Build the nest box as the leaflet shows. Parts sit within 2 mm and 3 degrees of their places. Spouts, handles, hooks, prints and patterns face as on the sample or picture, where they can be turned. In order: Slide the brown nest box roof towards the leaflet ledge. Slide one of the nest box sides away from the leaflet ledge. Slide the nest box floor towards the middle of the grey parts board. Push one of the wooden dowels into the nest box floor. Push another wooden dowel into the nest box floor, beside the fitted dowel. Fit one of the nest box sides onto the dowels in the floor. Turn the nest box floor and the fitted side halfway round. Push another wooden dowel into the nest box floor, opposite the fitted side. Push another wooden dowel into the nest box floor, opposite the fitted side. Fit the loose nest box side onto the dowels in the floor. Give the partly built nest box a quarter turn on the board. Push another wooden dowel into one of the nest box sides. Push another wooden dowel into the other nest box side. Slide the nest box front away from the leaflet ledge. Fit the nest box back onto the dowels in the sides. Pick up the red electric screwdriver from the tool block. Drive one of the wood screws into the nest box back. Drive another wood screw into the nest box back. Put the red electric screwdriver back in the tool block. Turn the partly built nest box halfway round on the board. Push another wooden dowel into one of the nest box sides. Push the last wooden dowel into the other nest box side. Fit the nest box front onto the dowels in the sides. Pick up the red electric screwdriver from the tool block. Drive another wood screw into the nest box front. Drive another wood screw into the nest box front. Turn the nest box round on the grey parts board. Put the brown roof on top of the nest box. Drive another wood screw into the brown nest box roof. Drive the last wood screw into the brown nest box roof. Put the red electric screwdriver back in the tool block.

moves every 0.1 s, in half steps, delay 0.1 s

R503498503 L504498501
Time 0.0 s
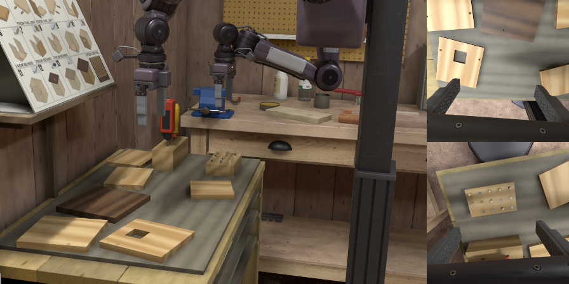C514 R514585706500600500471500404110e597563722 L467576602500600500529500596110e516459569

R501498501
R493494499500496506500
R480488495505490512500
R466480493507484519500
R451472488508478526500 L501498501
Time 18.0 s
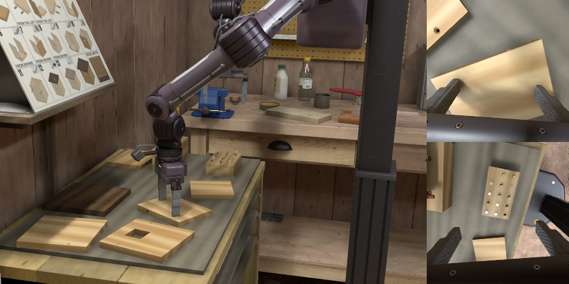C514 R514585706500600500600500506110e537487769 L478637609500600500461500592109e522524567

L570520458503478497500
L558520466503482497500
L541520478503488497500
L522520490
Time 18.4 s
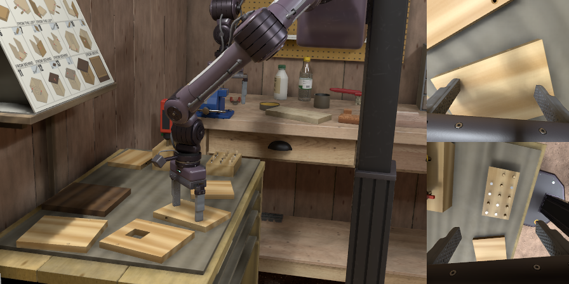C514 R514585706500600500600500506110e537487769 L490637601500600500446500584109e529519559

hold
hold
hold
hold
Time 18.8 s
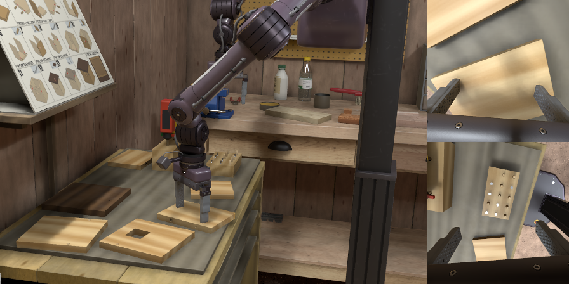C514 R514585706500600500600500506110e537487769 L492637600501600501445500583109e530518558

hold
L514520496503506497500
L519520493503516497500
L529520489503532497500
L540520488503544497500
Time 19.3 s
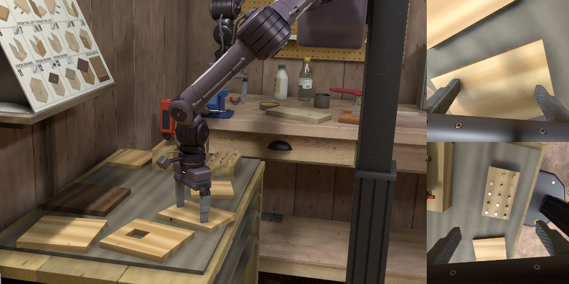C514 R514585706500600500600500506110e537487769 L493637599501600500451500587109e531517557

L546520488503548497500
L543520488503550497500
L542520489503550497500
L539520489503546497500
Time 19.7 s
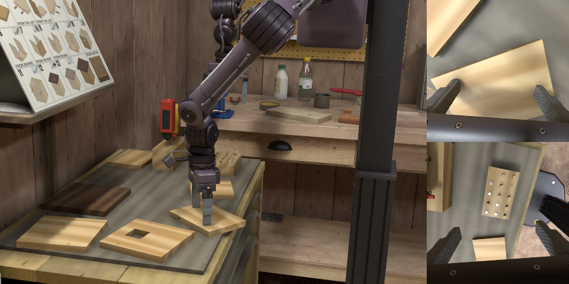C514 R514585706500600500600500506110e537487769 L499637597501600500480500598109e532515555

L532520488503534497500
L522520488501522499500
L515520489501512496500
hold
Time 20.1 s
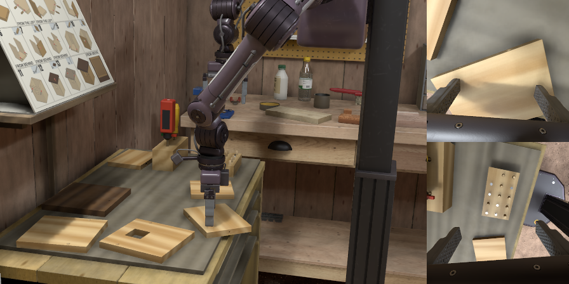C514 R514585706500600500600500505110e537487769 L504637597500600500505500600109e534513554

L514520494501504496500
hold
hold
L515510492
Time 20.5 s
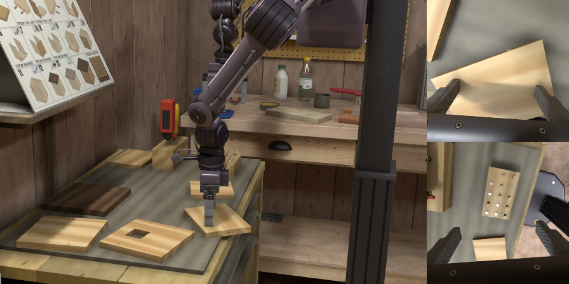C514 R514585706500600500600500506110e537487769 L504637596500600500506500600110e534513554

L514496494
L509476502501506496500
L502454518503508497488
L504448549504514498500
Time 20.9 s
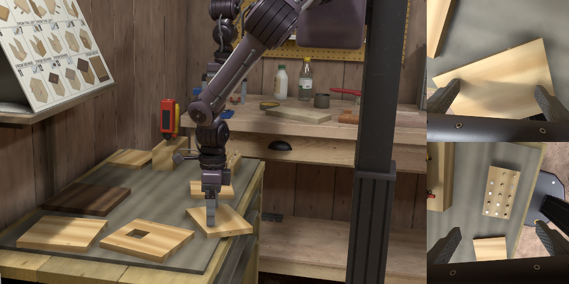C514 R514585705501600500600499506110e537487769 L506635596503600500508499600110e534511553

L504456579505520497500e478506512
L501468600505526497500
L497476611503530497500
L496480615500534497500
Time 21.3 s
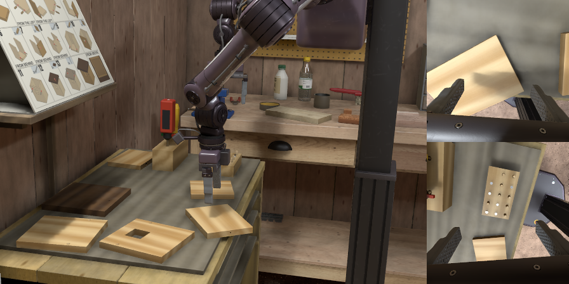C514 R514585706500600500600500506110e538487769 L506626611505600504523495597098e530512555

L493484615497534500500
L493488615497536506500
L498492613499538510500e451544582
L502502596499534513500
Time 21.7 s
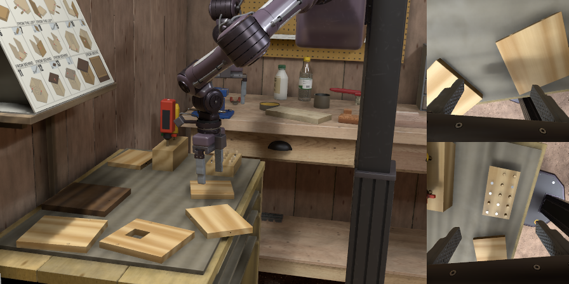C514 R514585706501600500600499506110e537487769 L504623636505600502547496588098e520524569

L505512575502528513500
L508520545502518507500
L507518517502508504500
L504512504
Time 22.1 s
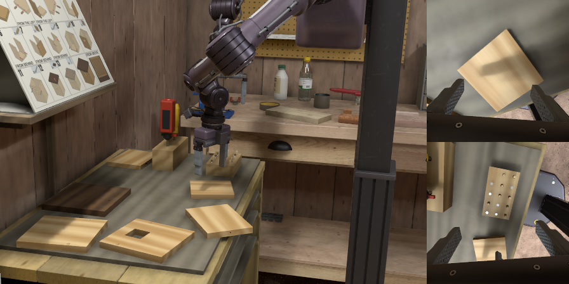C514 R514585706500600500600500506110e537487769 L504625653497600502565501576098e515531581

L501504499500500500500
hold
hold
hold
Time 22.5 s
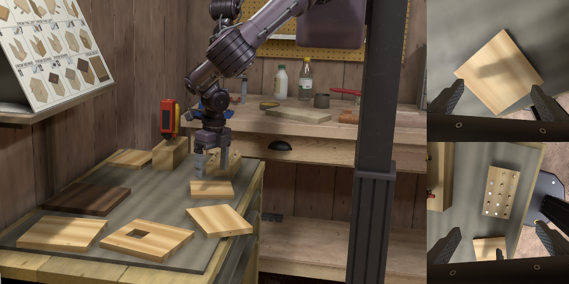C514 R514585706500600500600500506110e537487769 L504626653497600502566501575098e515531582

hold
hold
L501500501
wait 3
L504510501
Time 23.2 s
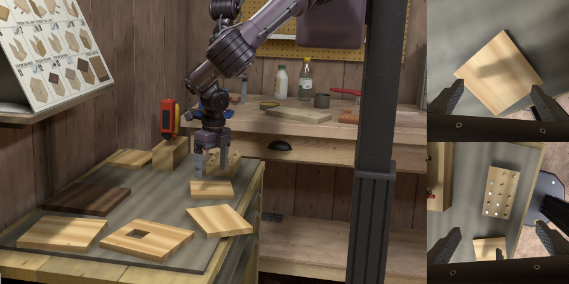C514 R514585706500600500600500506110e537487769 L504627654497600502566500575098e515531582

L506522500
L507536498
L506546500503500500500
L506544500
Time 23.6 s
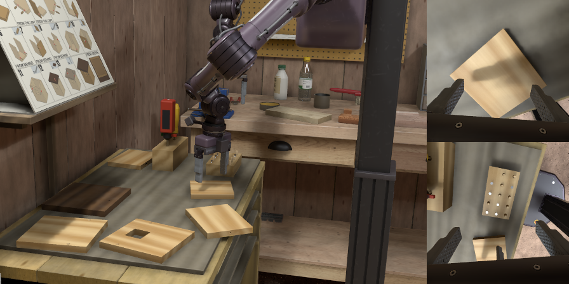C514 R514585706500600500600500506110e537487769 L505631654497600502566501575098e516533583

L501532499500498500500
L490520493500490500500
L477518484500478500500
L453518471500464500500
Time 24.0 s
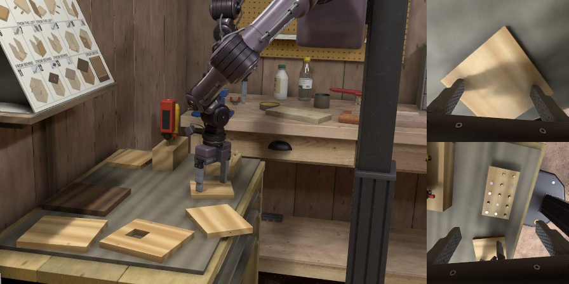C514 R514585706500600500600500506110e537487769 L504637653497600502562500579097e517535584

L443518462500454497500
L438518458500446497500e499498499
L437518454500442497500e499498499
L431518451500440500500
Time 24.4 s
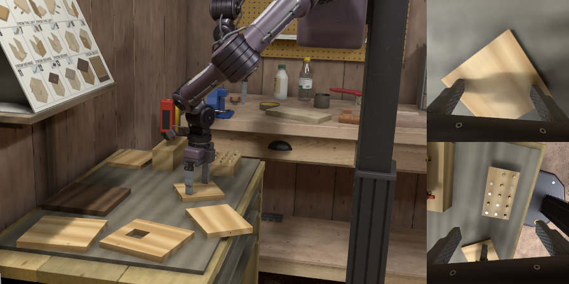C514 R514585706500600500600500506110e537487769 L493637648498600501536500593097e517534583

L435518452500440500500
L447518458501440499500
L459518465501444499500
L473518476501458499500
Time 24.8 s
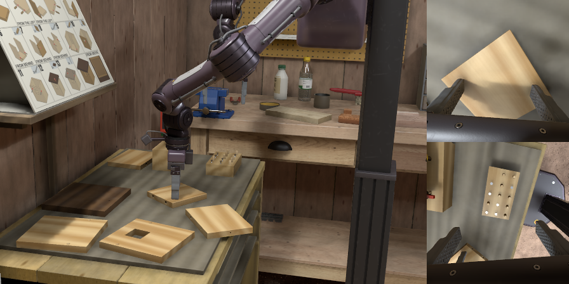C514 R514585706500600500600500506110e537487769 L478637639498600500492500600097e517534583

L485518481501472501500
L495518485501486501500
hold
L505518488501498501500
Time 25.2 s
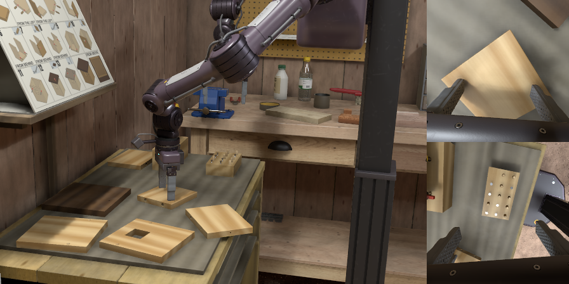C514 R514585706500600500600500505110e537487769 L473637637499600500470500595097e516535585

hold
hold
L505512488
L505502488
L504482490
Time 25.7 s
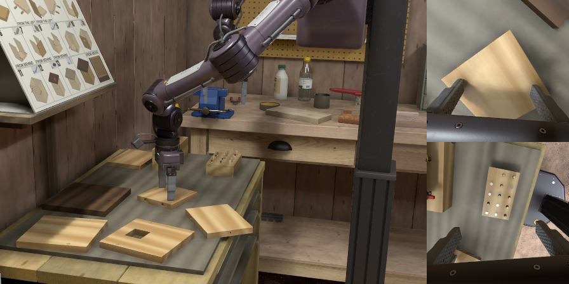C514 R514585706500600500600500506110e537487769 L473637637499600500470500595098e516535585

L503460497e495482485
L503456500
L504466501
L503480503
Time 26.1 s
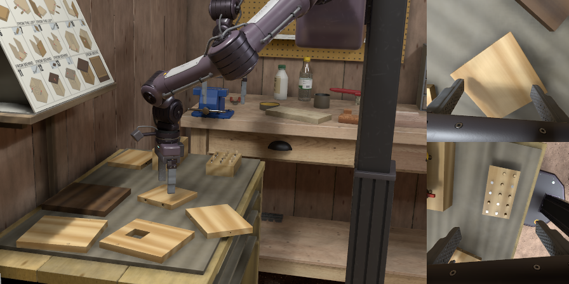C514 R514585705500600500600500506110e537487769 L473631635498600501469499595098e517532581

L503492503
hold
hold
hold
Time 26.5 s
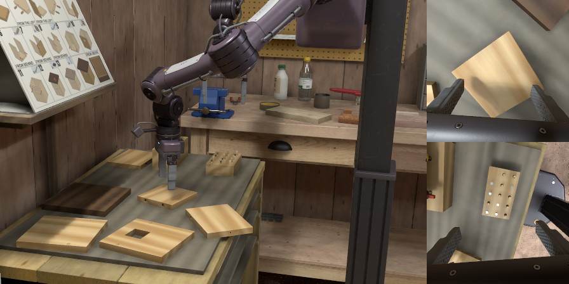C514 R514585706500600500600500506110e537487769 L473629636498600500469499595098e516531580

B498505505
B496516515
B493529528
B490539539
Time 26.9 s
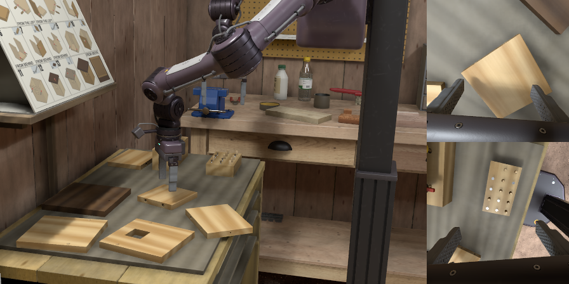C514 R513585701500600499600500508110e535487765 L475628629498600500467500594098e518531575

L501502484 B487546546
B486548547
B488544543
B491535535
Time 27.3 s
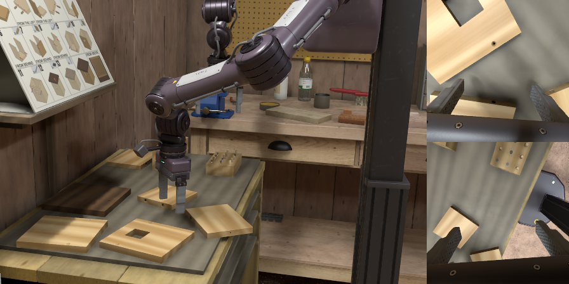C514 R509585664501600500597499522110e523487736 L481629589499600501454499589098e531531546

B494523524
L499496516497500500500 B497510511
hold
hold
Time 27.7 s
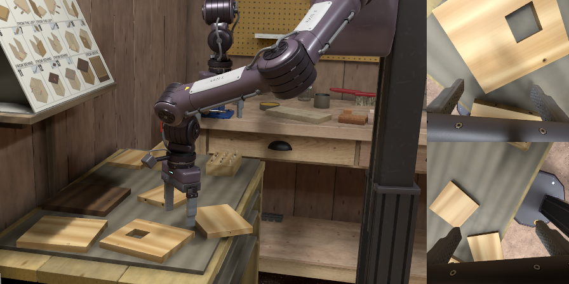C514 R509585651500600500596500528110e518487719 L486629574498600500449499586098e540532530

hold
hold
hold
hold
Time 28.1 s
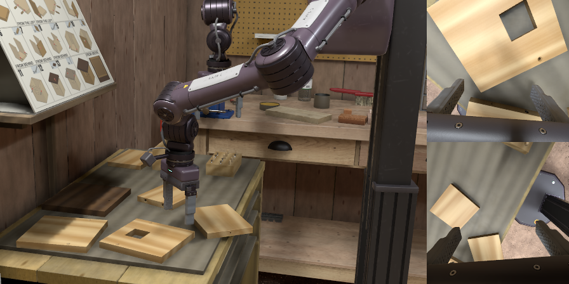C514 R509585652500600500596500528110e517487719 L485629575498600500449500586098e540531530

hold
hold
hold
hold
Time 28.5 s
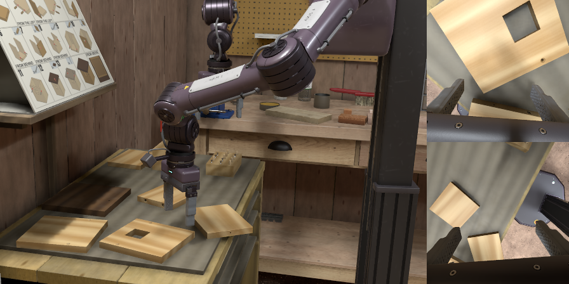C514 R509585652500600500596500528110e517487719 L485629574498600500449499586098e540531530

R503502500 L503498500
R504508498e500510497 Le497506500
R503514500e499518499 L503496500e497512497
R501520501e500524500 Le496518496
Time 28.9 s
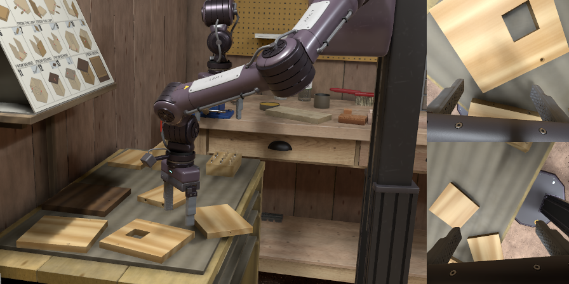C514 R509587652500600500596500528110e517488719 L485629574498600500449499586098e540532530

R501526501e500528500 L501496501e496520496
R503532503e500534500 Le496524496
R503534503e500536500 Le496526496
R503536503e500540500 Le494528495
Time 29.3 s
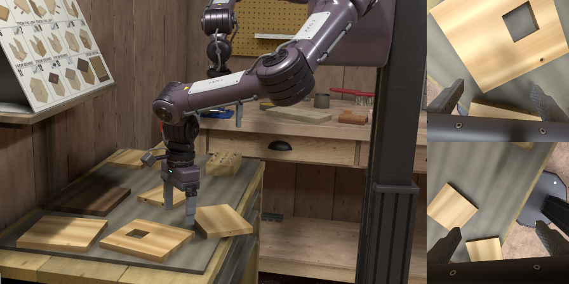C514 R509594652501600500596500528110e517496719 L485629574498600500449499586098e540537527

R503538503e500540500 Le494528495
R501540501e499540499 Le494530497
R501538501e499540499 Le493528499
R503534503e500538500 Le493526499
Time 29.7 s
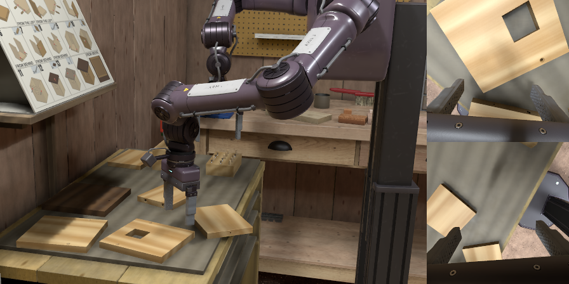C514 R509602652500600500596500528110e517503719 L485629574498600500449499586098e539542526

R503530503e500534500 Le493524499
R501528501e499530499 L501500501e493522499
R503522500e499524499 Le493518502
R503514500e499516501
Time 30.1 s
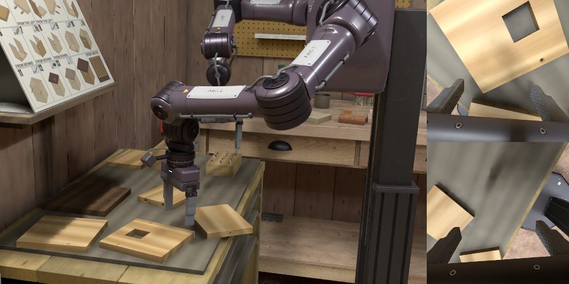C514 R509609652501600500596500528110e517511719 L485629574498600500449499586098e539548525

R503508503e500510500 Le495506503
hold
hold
hold
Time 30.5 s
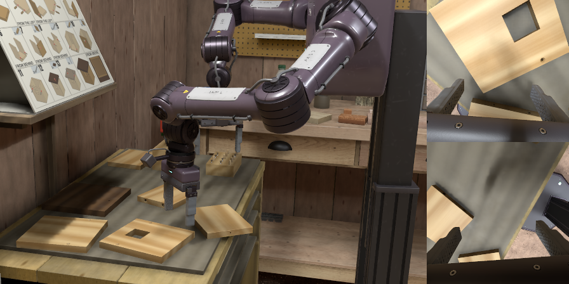C514 R509610652500600500596500528110e517513719 L485629574498600500449499586098e538549525

hold
R501504511497494506460 L505500507502506504482
R497508527496488513460 L505500512502514510500e508492488
R495512547495482520460 L508498521504524517500e517490481
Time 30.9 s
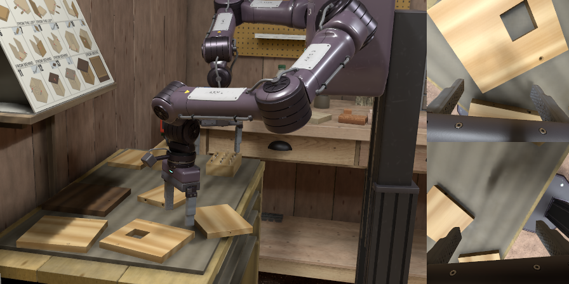C514 R508611654496600499595504532105e519513722 L486629575495600501453497588093e539548523

R494514567495474530460 L511496529507532522500e528490474
R494510581495470536460 L513498533507538525500
R496506588495470539460 L512496535506540529500
R498500592498474538461 L510496536504540528500
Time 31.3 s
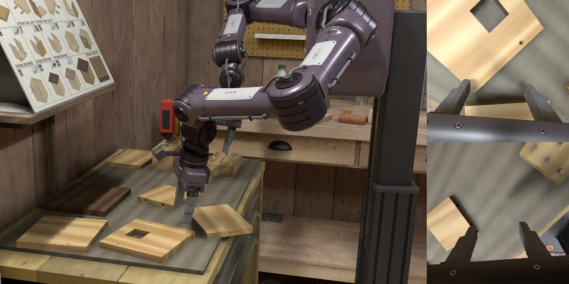C514 R507614668476597493584525548054e528512736 L487629581480598508476487596080e545546519

R499494594502478537500e637504602 L510496533504538525500
R499492594509482535500e645506582 L507494531503536524500
R499492588513486533500 L507494528500534521500
R502496585514488532500 L507494528500534518500
